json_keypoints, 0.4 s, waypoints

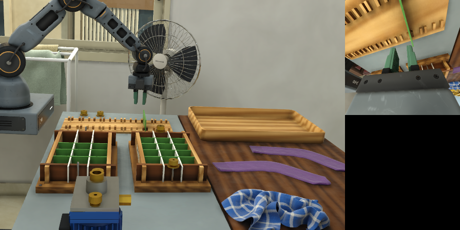R 535 129 128, 0 -1 -100, 99 -11 0, 22. Base. Camera 534 -1605 563, 8 96 -27, 100 -6 7
{"arm": {"points": [534.3, 129.8, 248.2, 513.5, 131.4, 128.2, 555.6, 126.8, 128.3]}, "base": [0.0, 0.0, 0.000]}

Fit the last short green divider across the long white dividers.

{"arm": {"points": [555.0, 172.3, 232.2, 534.0, 170.7, 112.2, 576.2, 173.2, 112.3]}, "base": [-0.2, 0.0, -0.001]}
